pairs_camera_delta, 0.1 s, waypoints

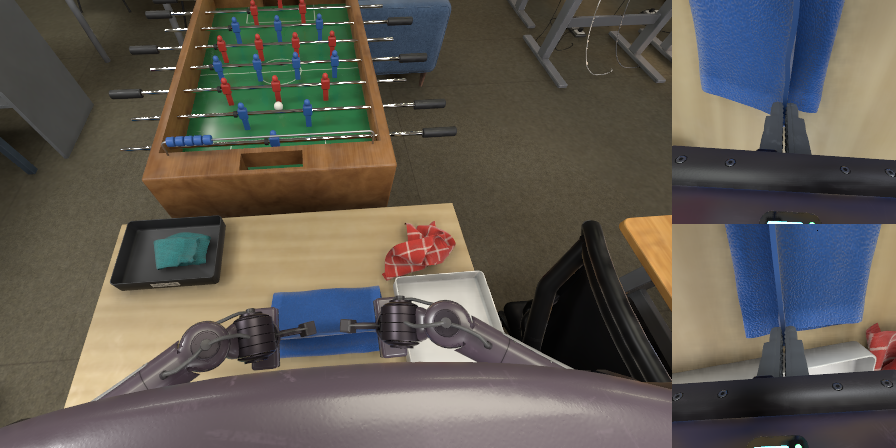R 105 239 735, -2 34 94, -9 -94 34, 3. L -140 257 724, -2 34 94, 9 94 -34, 2. Base. Camera 815, 0 -53 -85

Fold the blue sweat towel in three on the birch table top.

R: position x=+6 y=+41 z=+10 rotation rx=+0.2 ry=-0.2 rz=+0.0 grip=+21 | L: position x=+2 y=+43 z=+9 rotation rx=+0.1 ry=+0.3 rz=-0.1 grip=+22 | base forward=+0 left=+1 turn_left=+0.0
